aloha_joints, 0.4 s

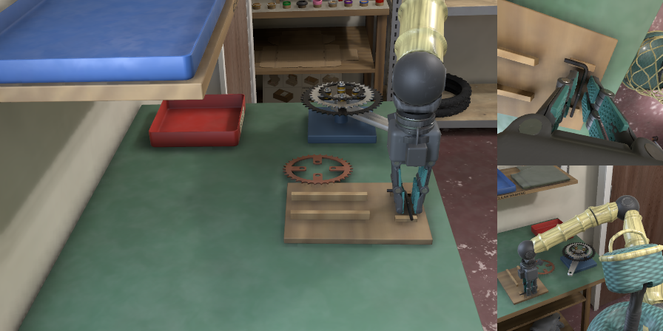R joints 127 33 58 113 -64 -71 -9, 654 -70 32, 0 0 -100, -97 25 0, 19. Torso joints 453. Camera 1052 818 667, -11 -85 -51, -99 16 -6
[2.220, 0.571, 1.007, 1.972, -1.121, -1.231, -0.154, 0.17, 0.453]

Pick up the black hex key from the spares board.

[2.221, 0.571, 1.007, 1.972, -1.120, -1.231, -0.155, 0.00, 0.453]
